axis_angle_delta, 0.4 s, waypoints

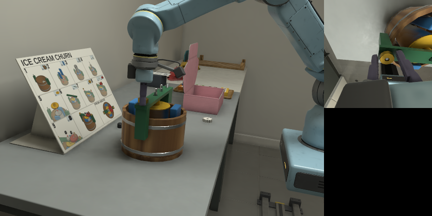R 585 287 191, 0 0 -100, 33 -94 0, 38. Base. Camera 320 1040 407, 26 -92 -28, -95 -29 7

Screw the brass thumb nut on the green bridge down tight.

position: -1.3 -1.1 0.0; rotation: -0.01 0.01 1.00 53.3
base: 0.0 0.0 0.0
